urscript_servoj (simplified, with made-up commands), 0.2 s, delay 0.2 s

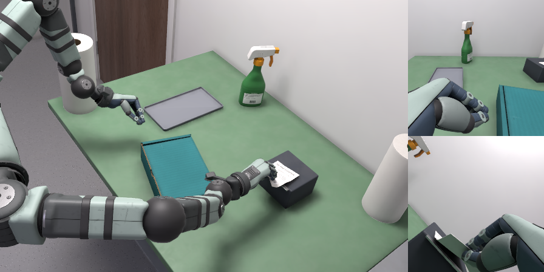R joints 95 33 44 72 -24 34 -68, 748 -211 127, 74 8 -67, 66 8 74, 0, tips 12 30 104, 17 39 104, 3 42 105, -11 40 101. L joints 133 15 -8 126 -41 36 10, 516 148 128, 28 -72 -63, -93 -37 1, 0, tips 12 -35 104, 18 -42 106, 4 -41 105, -11 -43 102. Torso joints 825. Base. Camera 78 -816 1017, 44 61 -66, 86 -50 10
right: servoj([1.6532, 0.5732, 0.7727, 1.2619, -0.4122, 0.5938, -1.1816])
right: rq_move(255)
right: set_thumb([0.012, 0.030, 0.104])
right: set_index([0.017, 0.039, 0.104])
right: set_middle([0.003, 0.042, 0.105])
right: set_ring([-0.011, 0.040, 0.101])
left: servoj([2.3285, 0.2557, -0.1472, 2.1975, -0.7094, 0.6353, 0.1796])
left: rq_move(255)
left: set_thumb([0.012, -0.035, 0.104])
left: set_index([0.018, -0.042, 0.106])
left: set_middle([0.004, -0.041, 0.105])
left: set_ring([-0.011, -0.043, 0.102])
set_torso([0.825])
set_base([0.000, 0.000, 0.0000])

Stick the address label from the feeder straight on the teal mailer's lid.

right: servoj([1.7777, 0.7305, 0.7232, 1.5248, -0.5237, 0.4987, -1.3232])
right: set_thumb([0.013, 0.033, 0.103])
right: set_index([0.017, 0.040, 0.104])
right: set_middle([0.003, 0.042, 0.104])
right: set_ring([-0.011, 0.038, 0.102])
left: servoj([2.3166, 0.2581, -0.1464, 2.1893, -0.7124, 0.6360, 0.1763])
left: set_thumb([0.013, -0.039, 0.103])
left: set_index([0.018, -0.039, 0.104])
left: set_middle([0.004, -0.041, 0.104])
set_torso([0.827])
